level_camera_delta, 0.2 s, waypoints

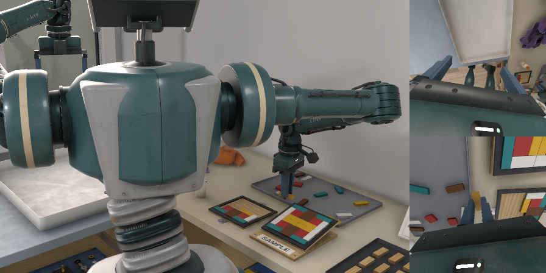R 254 558 1230, 0 100 0, -62 0 -78, 16. L -403 235 1269, 0 100 0, 95 0 31, 110. Base. Camera 611, 0 30 95, 100 -1 0

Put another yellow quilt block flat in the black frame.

R444501496500508500497 L500500500 B500500500
